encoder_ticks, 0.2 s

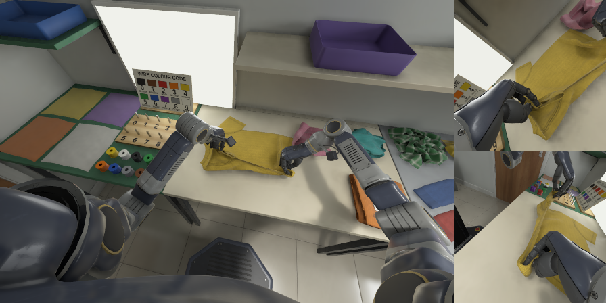R joints 39 55 -72 60 92 -90 -66, 465 -159 805, -33 1 -94, 4 100 -1, 0, tips 2 54 116, 20 37 117, 7 46 63, -10 43 56, -22 42 51. L joints 38 31 -59 108 18 -90 20, 478 132 870, -7 1 -100, -98 18 7, 0, tips 16 -58 117, 29 -53 124, 4 -59 126, -12 -51 121, -28 -54 109. Torso joints 561. Base. Head 11 55. Camera 104 14 1411, 56 11 -82, 20 -98 0
2488,2676,1231,2730,3094,1020,1299,0,2,54,116,20,37,117,7,46,63,-10,43,56,-22,42,51,2484,2396,1371,3278,2253,1021,2279,0,16,-58,117,29,-53,124,4,-59,126,-12,-51,121,-28,-54,109,561,0,0,2048,2176,2672

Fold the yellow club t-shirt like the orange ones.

2434,2701,1245,2639,3123,980,1274,0,19,77,103,23,20,103,7,46,63,-10,43,56,-22,42,51,2431,2436,1395,3197,2259,1033,2314,0,20,-78,103,20,-36,115,5,-45,119,-12,-52,121,-28,-54,109,561,0,0,2048,2176,2672
